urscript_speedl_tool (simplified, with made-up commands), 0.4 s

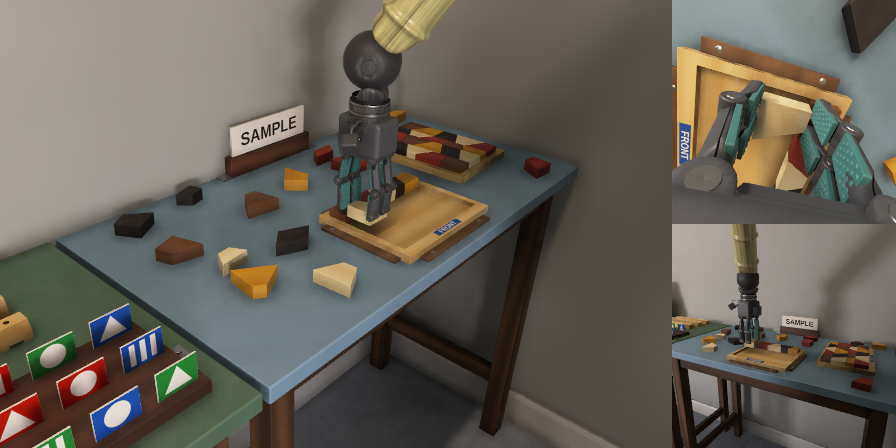R 63 470 933, 0 100 0, -76 0 65, 49. Camera 530, 2 48 88, 100 -4 0

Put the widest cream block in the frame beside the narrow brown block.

speedl(in_tool([0.001, 0.000, 0.022, 0.00, 0.00, 0.00]), a=5)
rq_move(160)
